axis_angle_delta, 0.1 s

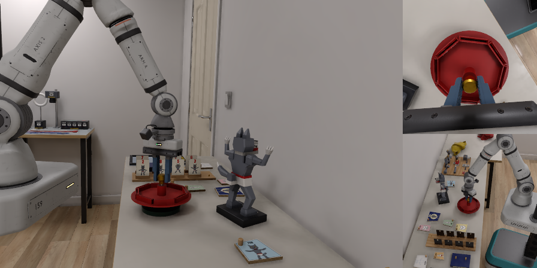R 442 143 101, 0 0 -100, -95 31 0, 27. Camera 579 -691 351, -3 99 -13, 100 3 5

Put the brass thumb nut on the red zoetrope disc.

position: 0.0 0.0 0.0; rotation: 0.00 0.00 -1.00 28.7; gripper: 1.3
